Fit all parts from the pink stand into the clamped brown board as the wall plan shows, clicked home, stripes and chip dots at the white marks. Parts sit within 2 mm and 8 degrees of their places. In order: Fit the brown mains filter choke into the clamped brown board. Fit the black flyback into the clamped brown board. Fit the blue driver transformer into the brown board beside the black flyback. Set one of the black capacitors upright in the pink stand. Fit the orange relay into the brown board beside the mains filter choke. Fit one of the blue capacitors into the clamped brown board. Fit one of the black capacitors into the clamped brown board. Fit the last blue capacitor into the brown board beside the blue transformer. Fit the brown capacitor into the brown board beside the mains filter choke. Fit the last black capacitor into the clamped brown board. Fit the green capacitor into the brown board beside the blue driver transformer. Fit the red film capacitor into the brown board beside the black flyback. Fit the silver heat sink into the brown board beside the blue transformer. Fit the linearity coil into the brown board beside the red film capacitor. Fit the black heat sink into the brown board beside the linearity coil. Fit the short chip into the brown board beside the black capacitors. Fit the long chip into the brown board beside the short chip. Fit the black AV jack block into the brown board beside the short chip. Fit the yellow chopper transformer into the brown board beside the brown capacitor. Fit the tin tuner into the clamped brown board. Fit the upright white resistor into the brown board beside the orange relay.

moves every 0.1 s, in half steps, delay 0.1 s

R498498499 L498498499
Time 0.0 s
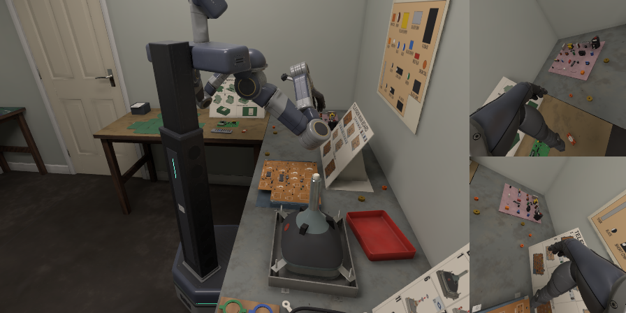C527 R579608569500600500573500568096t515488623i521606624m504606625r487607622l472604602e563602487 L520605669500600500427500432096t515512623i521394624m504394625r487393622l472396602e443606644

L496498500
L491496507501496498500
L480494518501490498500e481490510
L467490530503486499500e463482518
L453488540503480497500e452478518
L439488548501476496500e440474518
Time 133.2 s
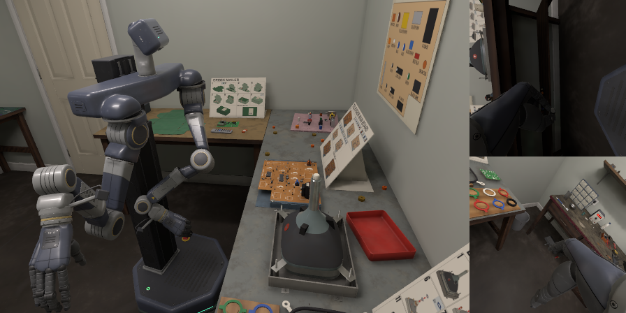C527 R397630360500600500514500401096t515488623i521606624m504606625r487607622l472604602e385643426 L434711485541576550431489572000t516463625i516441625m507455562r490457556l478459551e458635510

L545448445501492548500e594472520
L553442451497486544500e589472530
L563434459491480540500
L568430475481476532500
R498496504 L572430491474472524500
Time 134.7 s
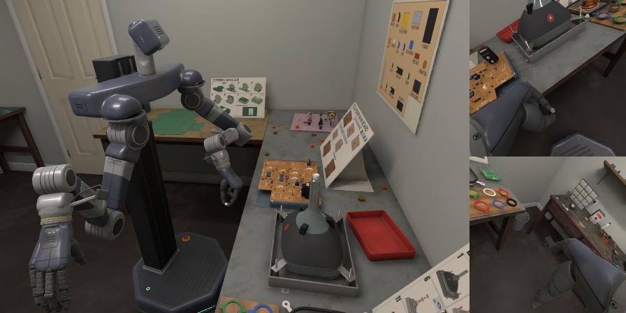C527 R397630360500600500514500401096t515488623i521606624m504606625r487607622l472604602e384642425 L481665478471593476410482538000t515463625i516441625m507455562r490457556l478459551e496633573

L559460551468464507500e444500597
L559462553470464505500e438496589
L557466559472460505500e433494579
L557468563476458506500
L555472567480456506500
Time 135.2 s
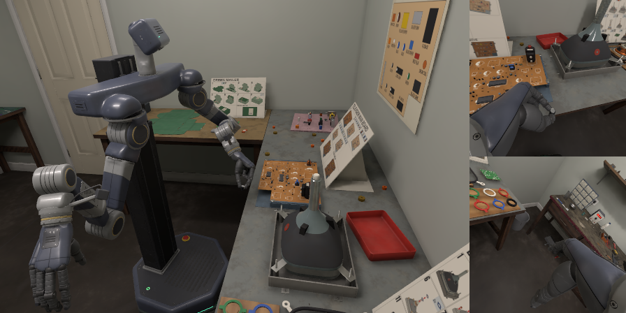C527 R397629360500600500514500401096t515488623i521606624m504606625r487607622l472604602e385642426 L498654491481578440402484509000t515463625i516441625m507455562r490457556l478459551e480632600

L551478571486454504500
L547484571492452502500
L543488571496452500500
L539494571502452498500e464512499
L535498569506450496500e476516490
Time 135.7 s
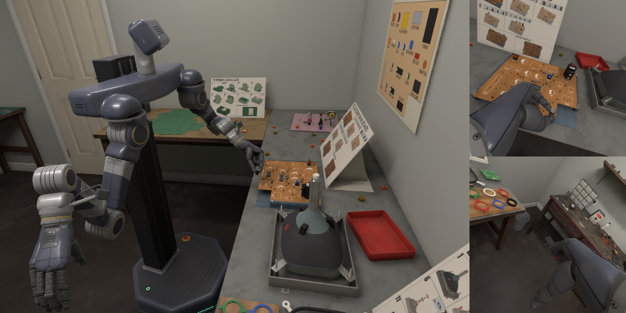C527 R397629360500600500514500401096t515488623i521606624m504606625r487607622l472604602e385642425 L513648509509569429407480469000t515463625i516441625m507455562r490457556l478459551e463634608

L531502567508450494500e482520482
L527504566510452494500e488522478
L525506564512452492500
L525510562512452488500
L523512560514454486500
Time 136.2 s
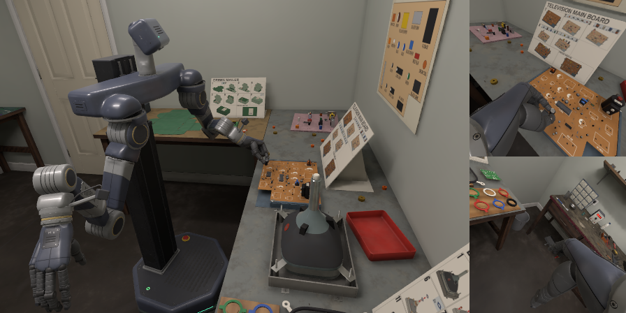C527 R397630360500600500514500401096t515488623i521606624m504606625r487607622l472604602e385642426 L523648528543572446431488429000t515463625i516441625m507455562r490457556l478459551e458639604

L521510558514456486500
L515508542510468490500
L508504524506482494500
L502502512502492496500
hold
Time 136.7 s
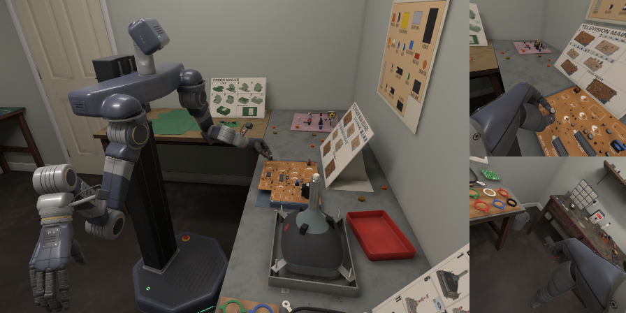C527 R397629360500600500514500401096t515488623i521606624m504606625r487607622l472604602e385642426 L529650542564571471457502410000t515463625i516441625m507455562r490457556l478459551e457642599

hold
hold
L512496504504506498500
L528494507510516496500
L544490511516528494500
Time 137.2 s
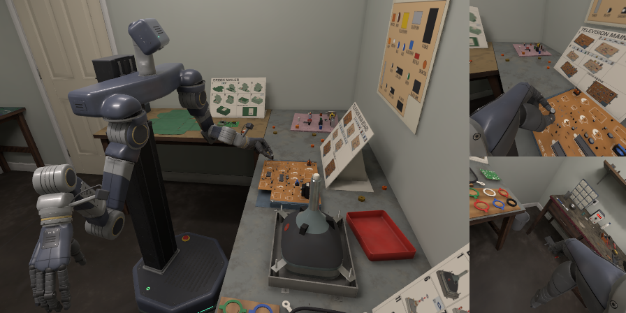C527 R397630360500600500514500401096t515488623i521606624m504606625r487607622l472604602e385642426 L531650543565570472455505411000t515463625i516441625m507455562r490457556l478459551e457642600

L558486515522536492500
L564482517524540490500
L564480517526540488500
L560480517528538489500e525426554
L552480515530538493500e529420551
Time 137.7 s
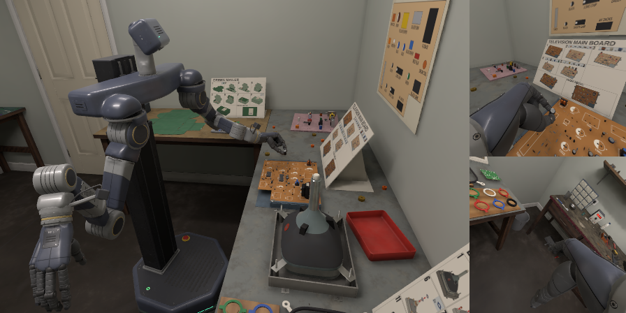C527 R397629360500600500514500401096t515488623i521606624m504606625r487607622l472604602e385642426 L547646546560573466430528435000t515463625i516441625m507455562r490457556l478459551e462628614

L540478515534536497500t502490497i501508498e531416543
L528474517536532501500e531410537
L508472514536528509500e533400531
L488474512536524517500e536390525
L472476507536522525500
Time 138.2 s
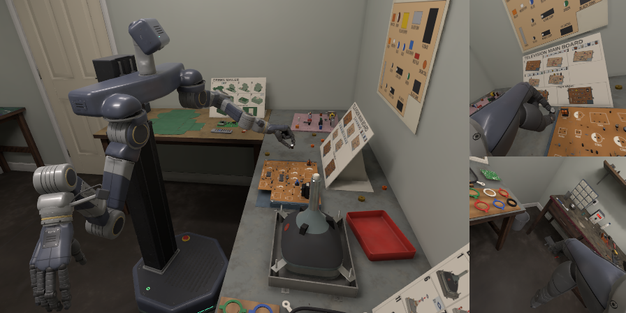C527 R397629360500600500514500401096t515488623i521606624m504606625r487607622l472604602e385642426 L554640551548584475413541471000t516463624i516441626m507455562r490457556l478459551e471604625

L462480505535518529500
L456486501535516529500
L454492499535516529500e536402481
L458500495538516525500e547416465
L464508491542516521500
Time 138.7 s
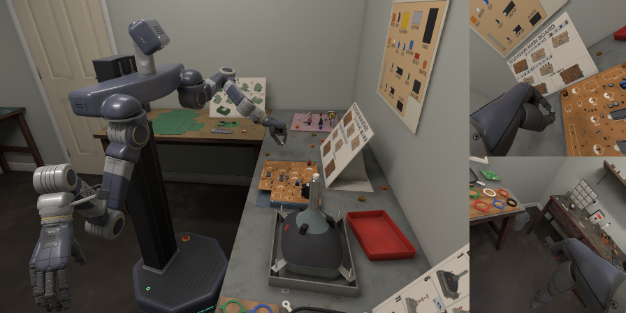C527 R397629360500600500514500401096t515488623i521606624m504606625r487607622l472604602e384642425 L543637552522598501402522498000t516462624i516440626m507455562r490457556l478459551e481574625

L474518488544516517500
L484524484546516511500
L490532480546514505500
L496536478546514501500e582506405
L502540476546514499500e576514397
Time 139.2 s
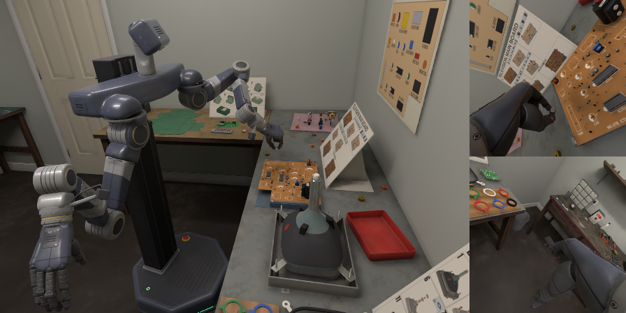C527 R397629360500600500514500401096t515488623i521606624m504606625r487607622l472604602e384642425 L537644549514591540402507519000t516463624i516440626m507455562r490457556l478459551e500565608

L506540476546512497500e566528397
L506536480540508499500t501492497i502510497e550530409
L504530486530506499500e533522429
L502530494516504498500
L500532500
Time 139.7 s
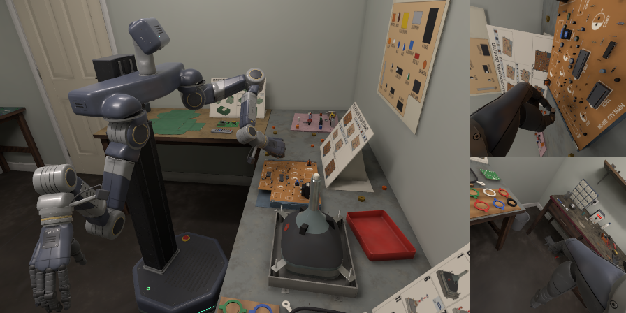C527 R397629360500600500514500401096t515488623i521606624m504606625r487607622l472604602e385642426 L540653544520571568404500529000t516463624i516441626m507455562r490457556l478459551e516571583

L498532502
L498528502
L498520502
L500512500
L500504500
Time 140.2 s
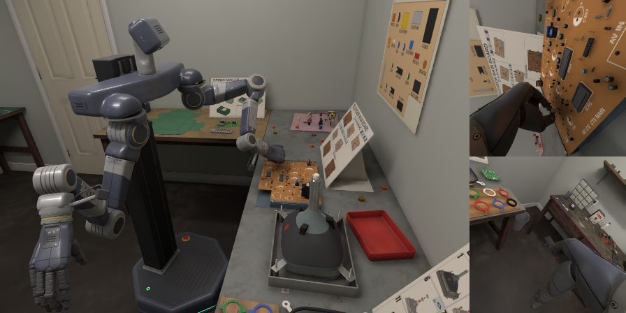C527 R397629360500600500514500401096t515488623i521606624m504606625r487607622l472604602e385642426 L540660545521570568404500529000t516463624i516441626m507455562r490457556l478459551e517577580

hold
L498500502
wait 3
L498502502
L496506502
L496508502
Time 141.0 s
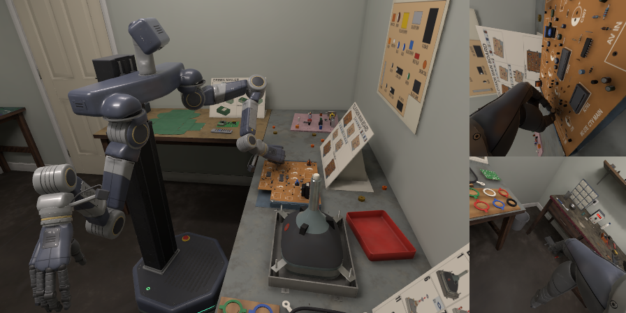C527 R397629360500600500514500401096t515488623i521606624m504606625r487607622l472604602e385642426 L540661545521570568404500529000t516463624i516441626m507455562r490457556l478459551e517578580

L498506502
hold
hold
hold
Lt500496499i500505499
Lt500499500i500501500
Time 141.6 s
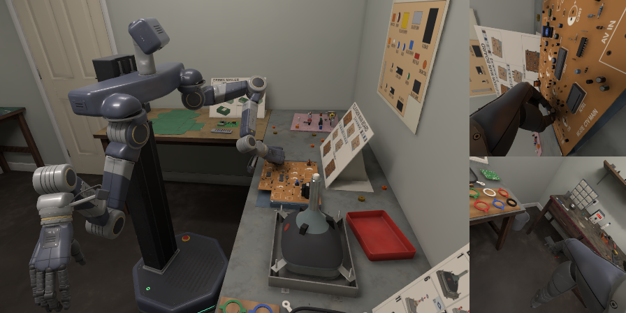C527 R397629360500600500514500401096t515488623i521606624m504606625r487607622l472604602e385642426 L539662545521570568404500529000t516463624i516441626m507455562r490457556l478459551e517579579

Lt500502500i500499500
Lt500503500i500497500
L498500500t500504500i500496500
Lt500507500i499493500m500500502r500501502l500501501
Li499495499m500503504r500500504l501503503
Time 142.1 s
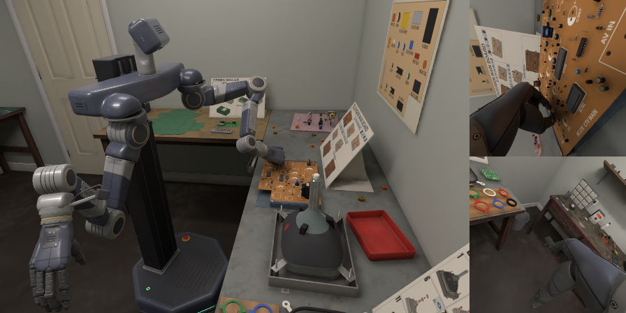C527 R397629360500600500514500401096t515488623i521606624m504606625r487607622l472604602e385642426 L539662544521570568404500529007t515467625i516437626m507455562r490457556l478459551e517579579

Lm500501505r500501504l501502505
Li500500499m499501508r500503504
Lr500503504l500500502
Li500501500m500500505r500501504l500500502
Lr500499503
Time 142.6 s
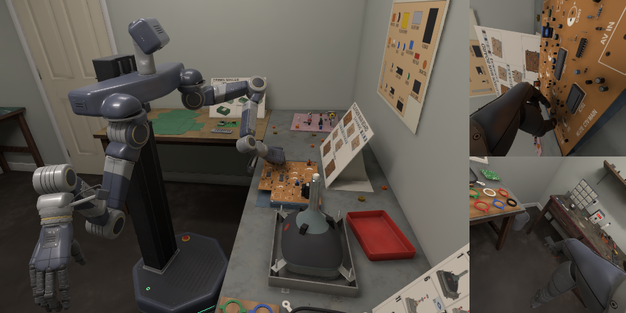C527 R397629360500600500514500401096t515488623i521606624m504606625r487607622l472604602e385642426 L539662544521570568404500529012t515472624i515433625m506457572r490460563l478461556e517579579

Lm500500502r500500502l501500502
Lr500500502
Ll500500502
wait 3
L500502502
L500504502
L498504502
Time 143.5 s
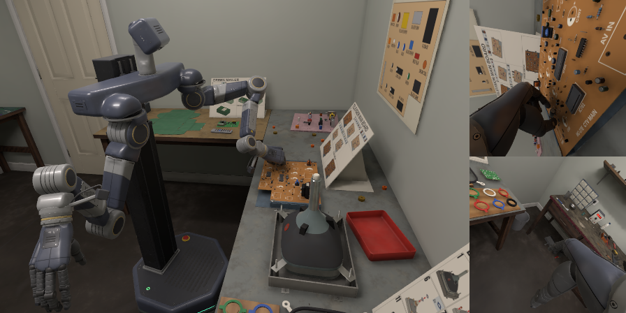C527 R397629360500600500514500401096t515488623i521606624m504606625r487607622l472604602e385642426 L539663544521570568404500529012t515472624i515434625m506457574r490460566l478461560e517580579

L498502502
L500502502
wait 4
L498500502
Lt501501500
hold
hold
Lt500495500i500504500
hold
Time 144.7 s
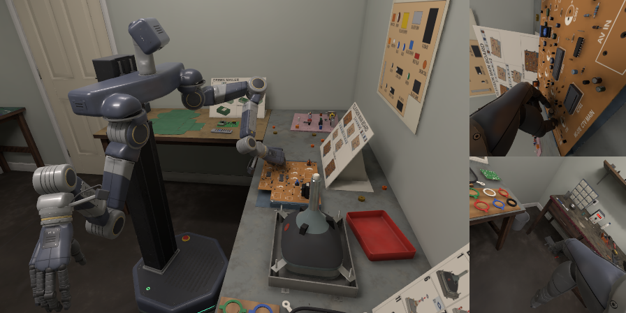C527 R397629360500600500514500401096t515488623i521606624m504606625r487607622l472604602e385642426 L539664545521570568404500529012t515472624i515434625m506457574r490460566l478461560e517580579

Li500505500
Lt500495500i500505500
Li501505500
Lt501496500i501506500
Lt500495500i501507500
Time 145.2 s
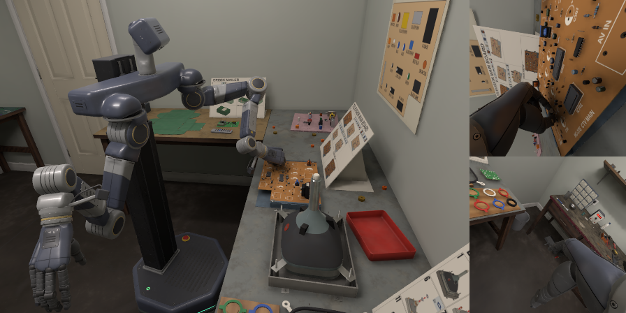C527 R397629360500600500514500401096t515488623i521606624m504606625r487607622l472604602e385642426 L539663544521570568404500529003t515466624i515438626m506457574r490460566l478461560e517580579

Lt501497499i501505498
Lt501493497i502509496m500500498r500500498l501499498
Lt501488496i502512495m500500497r500500497
Lt501489497i501510497m500500497r500500497l501500497
Lt501489496i501511496m500500497r500500497l501500498
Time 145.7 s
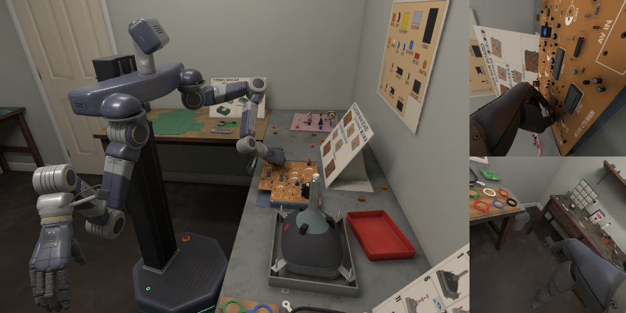C527 R397629360500600500514500401096t515488623i521606624m504606625r487607622l472604602e385642426 L539663545521570568404500529001t515464624i516441625m506457572r490460565l479460558e517580579

Li502511496m500500497r500500497l500500498
Lt501491497i502510497m500500497r500500497l500500498
Lt501495498i501506498m500500497r500500497l500500498
Lt501494498i501507498m500500497r500500497l500499498
Lt501492498i501508498m500500497l500499498
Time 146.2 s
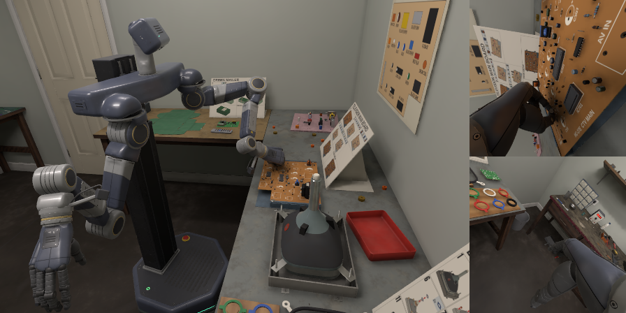C527 R397629360500600500514500401096t515488623i521606624m504606625r487607622l472604602e385642426 L539663545521570568404500529001t515464624i516441625m506456568r490460560l479460555e517580579

Lt501495499i501505499m500499498r500499499
Lt501494498i501506498
Lt501492498i501507498r499498499
L498498502i501508497m500500499l500499499
L498494502t501493498i501507498
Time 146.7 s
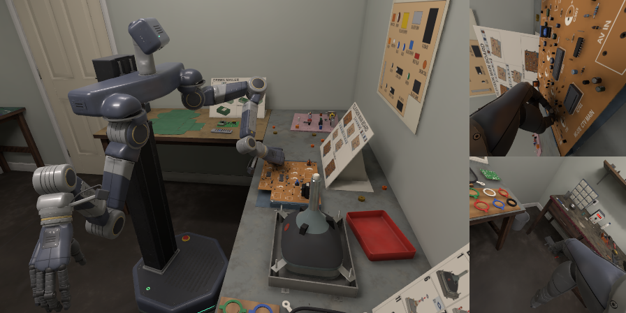C527 R397629360500600500514500401096t515488623i521606624m504606625r487607622l472604602e385642426 L539663544521570568404500529002t515465624i516441625m507455565r490458558l479459553e517580579

L500486504t501494498i501506498
L500478502t501495499i501504499m500500501l501500501e500478500
Re500502496 L500472502r500500501l501501501
L498470502m500500502
L498476502r500500501l500501501
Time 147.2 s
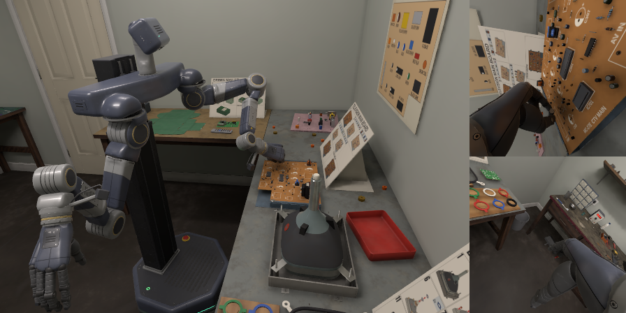C527 R397630360500600500514500401096t515488623i521606624m504606625r487607622l472604602e385642426 L539659545521570568404500529002t515465624i516440626m507456565r490458558l479459553e517576580

L500488502
hold
hold
hold
L500492500492500498500
L504482500482500498500
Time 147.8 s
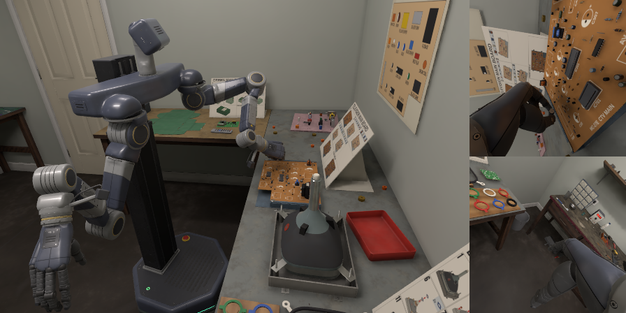C527 R397629360500600500514500401096t515488623i521606624m504606625r487607622l472604602e385642426 L539656545521570568404500529002t515465624i516440626m507456566r490458559l478460553e516575581

L508470502468502495500
L512462502458502493500e463466575
L514460502452500493500i500506498
L514460500450500493500i500505498r500500501
L514462502452500495500t501494498
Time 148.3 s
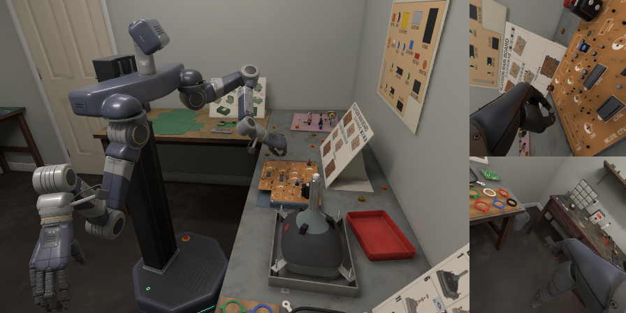C527 R397629360500600500514500401096t515488623i521606624m504606625r487607622l472604602e385642426 L542649543525587543405514527002t515465624i516440626m507456566r490458559l478460553e508568598

L514464502452498495500e435498575
L516464500450494495500t501493498i501506499r500500499e435508569
L514466498450494495500t500495499i501506499m500500499l500499499e435524563
L514470498452492493500l500499500e441536553
L512474498454488491500t500494498i501507498
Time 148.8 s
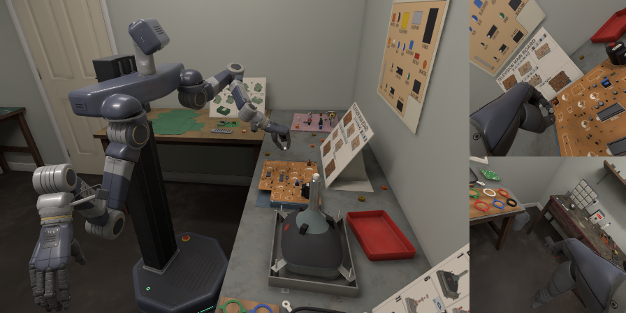C527 R397629360500600500514500401096t515488623i521606624m504606625r487607622l472604602e385642426 L547639542528596500405528514002t515464624i516440626m507456566r490458559l478460553e491570618

L510482496456486487500t501495498i501505498
L508490496458482483500m500500501
L506498494460478481500r500500501
L502504492464476477500t500494499e464622491
L498510492468474473500e464624475
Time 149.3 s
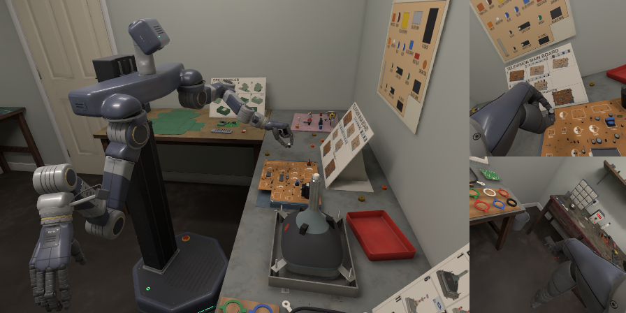C527 R397629360500600500514500401096t515488623i521606624m504606625r487607622l472604602e385642426 L550635539543584468410541486002t515465624i516440625m507455566r490458559l478459553e478593625

L496514492473472472500t501493498i501506498r500500499
L494520492475470472500t501494498i500505499
L490522492475468472500t501493498i500507498m500500499
L486524494472468474500t501493498i501508498r500500499l501500499e469586441
L482528494472468476500t501494498i501507498
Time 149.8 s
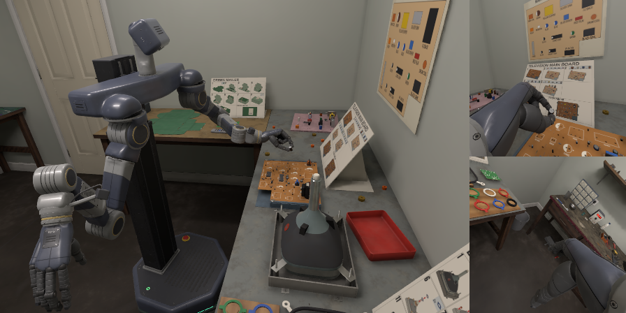C527 R397629360500600500514500401096t515488623i521606624m504606625r487607622l472604602e385642425 L550638536572560464431553450001t515464624i515440626m507455566r490458559l478459554e467626615

L476528496472466481500t501495499i501506499
L472526497470464491500t501494498i501507498
L468524501472464503500t501495498i501506498
L464520505472464511500i501505498
L464514509474464518500t501495499m500500501r500500501l500500501
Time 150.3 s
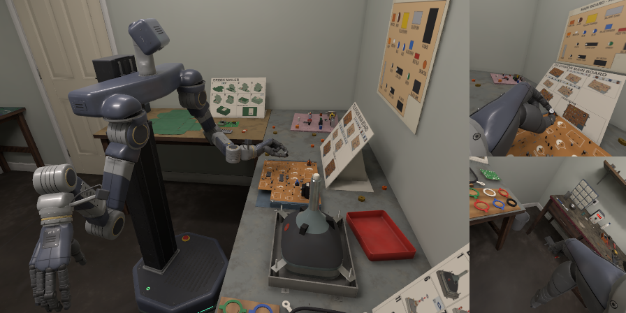C527 R397629360500600500514500401096t515488623i521606624m504606625r487607622l472604602e385642425 L544645536588542477459541419002t515465624i516441626m507456566r490458558l479459553e459644597

L466510509476464522500t501494499i501506499
L466508509480464526500t500495499i500505499
L466506509482464526500
L466506511482464526500
L468506511484464526500
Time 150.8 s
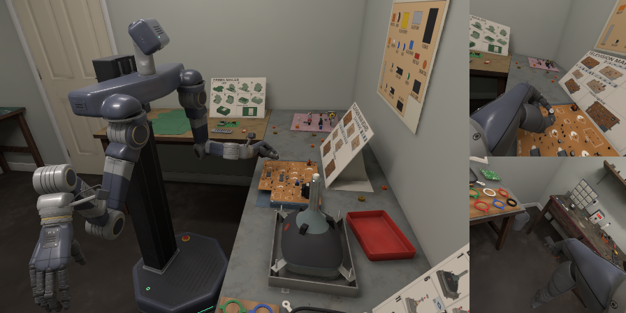C527 R397629360500600500514500401096t515488623i521606624m504606625r487607622l472604602e385642426 L535649539582557497485516402002t515465624i516440626m507456566r490458559l478459554e446654572

L474506510488468522500
L480506508492474516500e460476389
L490518506496486508500e475484446
L496532504e486498498
L498532502e496506520
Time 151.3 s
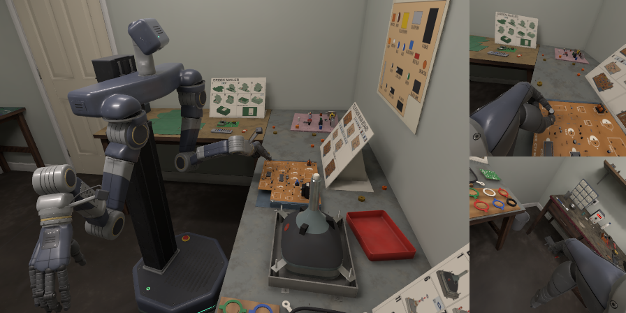C527 R397630359500600500514500401096t515488623i521606624m504606625r487607622l472604602e385642426 L528652541569571510509505401002t515465624i516440626m507456566r490458559l478459554e432651540

L500526502e502506522
L500520502
L498514500
L498508500
hold
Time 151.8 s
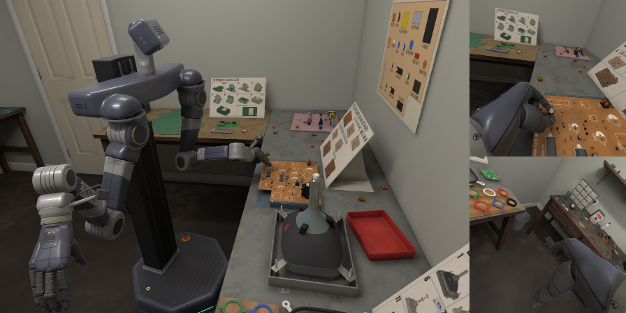C527 R397629360500600500514500401096t515488623i521606624m504606625r487607622l472604602e385642425 L528659541570571510509505401002t515465624i516440626m507456566r490458559l478459554e431652545

hold
hold
L500502502500494500500
L500504502500490500500
hold
L500502502
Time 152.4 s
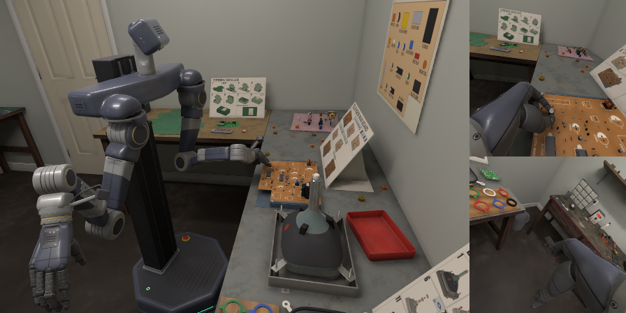C527 R397630360500600500514500401096t515488623i521606624m504606625r487607622l472604602e385642425 L528660541569571512513505401002t515465624i516440626m507456566r490458559l478459554e431652541

L500502502
L498504502500498500500
L498504502
L500504502
hold
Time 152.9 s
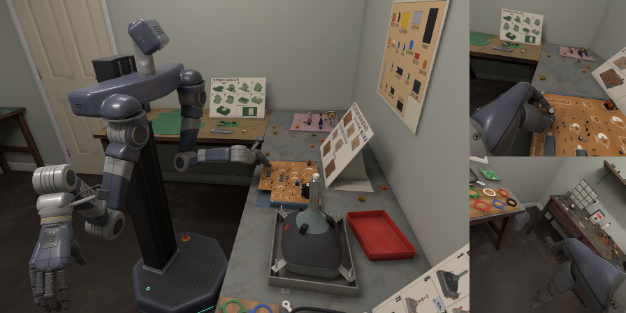C527 R397630360500600500514500401096t515488623i521606624m504606625r487607622l472604602e385642425 L528661541569571514514505401002t515465624i516440626m507456566r490458559l478459554e431651541

Lt501494498i501506498
Lt501493498i501507498m500500499
Lt501492497i502508497m500500498r500500498l500500499
Lt501491497i502509497r500499498l500500498
Lt500490497i501510497m500500498r500499498
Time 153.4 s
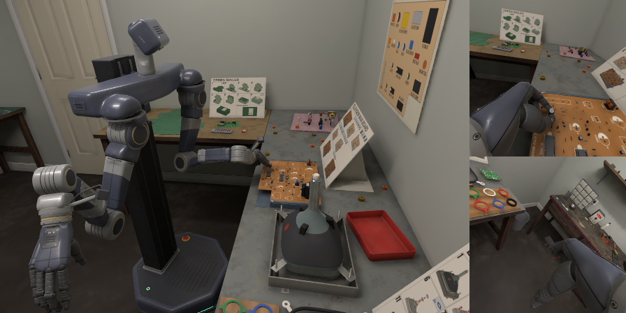C527 R397630360500600500514500401096t515488623i521606624m504606625r487607622l472604602e385642425 L528661541569571514514505401001t515464624i516441626m507455565r490458559l478459553e431651540

Lt500495499i500505499
L498502502m499500500l501500500
L498504502t500494499i501507498r500500501l501500501
L500504502t500493498i501508497m500500501
Lt500492498i501509497m501500500r500500499l500499500
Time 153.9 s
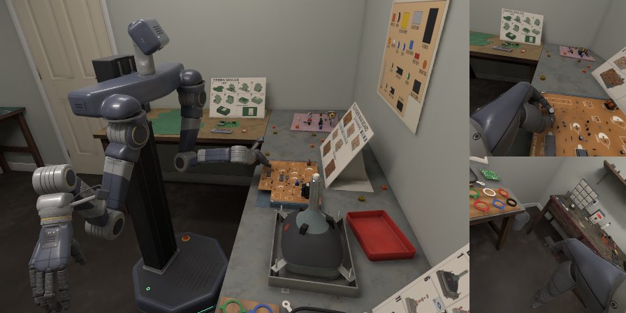C527 R397630360500600500514500401096t515488623i521606624m504606625r487607622l472604602e385642425 L528661541569571514514505401001t516464624i516440626m506455564r490457557l478459552e431652541

Lt500490497i502510497m500500499l500499499
Lt500489496i502511496
Ll500500499
hold
Lt500490497
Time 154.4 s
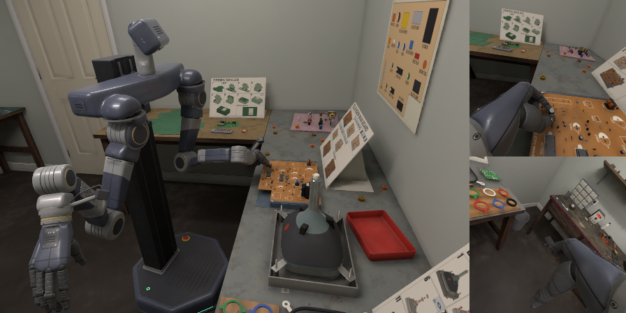C527 R397630360500600500514500401096t515488623i521606624m504606625r487607622l472604602e385642425 L528661541569571514514505401001t516464624i516441625m506455563r490457556l478458551e431652541

L500498502
L500494502
L500494502t500491497i501509497m500499499
L498494502t500494499i501505499
Lt500495499i500504499m500500501r500500501l501501501
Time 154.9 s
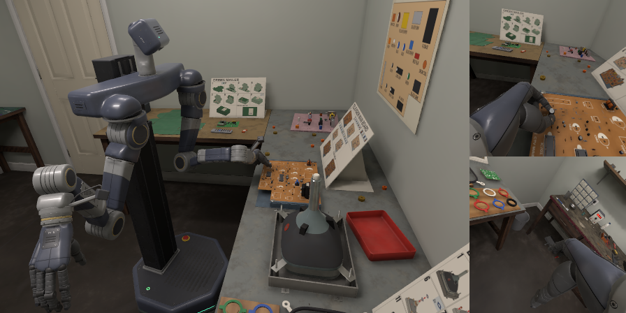C527 R397630360500600500514500401096t515488623i521606624m504606625r487607622l472604602e385642425 L528660541569571514514505401001t515464624i516441625m506455563r490457556l478458551e431651540

Lm500501503r500501502l501501502
Lm500501503
Lr500500502l500500502
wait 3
L500500502
L500502502
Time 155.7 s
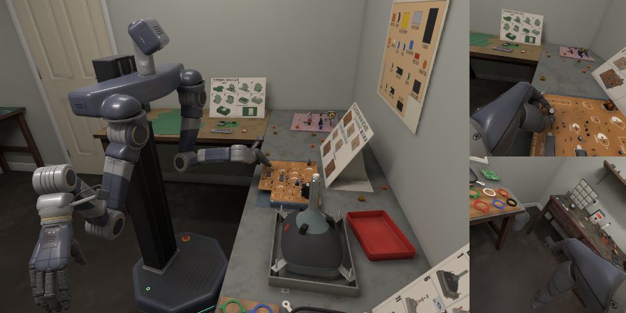C527 R397630360500600500514500401096t515488623i521606624m504606625r487607622l472604602e385642425 L528660541569571514514505401001t515464624i516440626m506456566r490458559l478459554e431651540

hold
L500502502
L500504502
L498504502
L498504502i501506498m500500501r500501500
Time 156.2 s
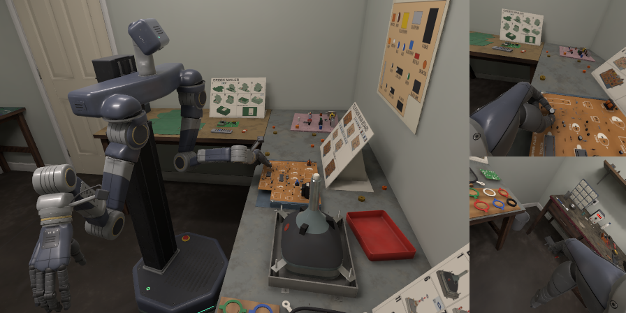C527 R397630360500600500514500401096t515488623i521606624m504606625r487607622l472604602e385642425 L528661541569571514514505401001t515464624i516440625m506456566r490458559l478459554e431651540

Lt501494498i501507498
Lt500492498i501508498m500500499r500500499l501500499
Lt500491497r500499498l500500498
Lt501490497i502510497m500499498l500499498
Lt501489496i502511496m500499498r499499498
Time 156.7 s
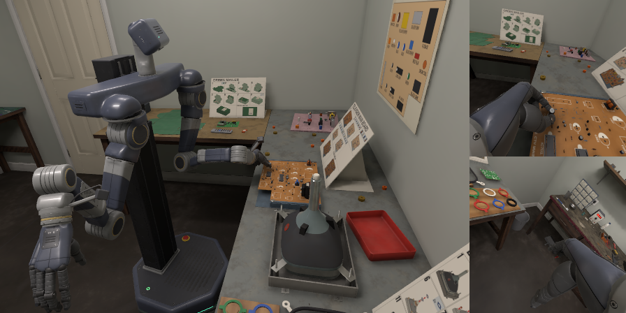C527 R397630360500600500514500401096t515488623i521606624m504606625r487607622l472604602e385642425 L528661541569571514514505401001t515464624i516441626m506456565r490458558l478459552e431651540

hold
Lt500493498i501507498l500500499
L500496502t499496499i500504499l501500500
L500492502i500505499m500501502r500501501l501501501
L500494504
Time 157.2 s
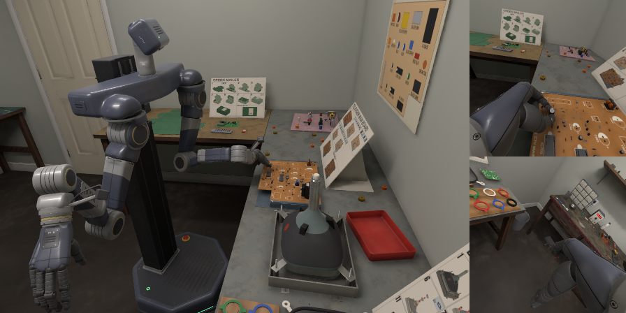C527 R397630360500600500514500401096t515488623i521606624m504606625r487607622l472604602e385642425 L528660541569571514514505401002t515464624i516440626m506455563r490457557l478458551e431651540

L500498506t501495499m500501502r500501502l500501502
L500502506m500500502
Li501505498
L500502502
hold
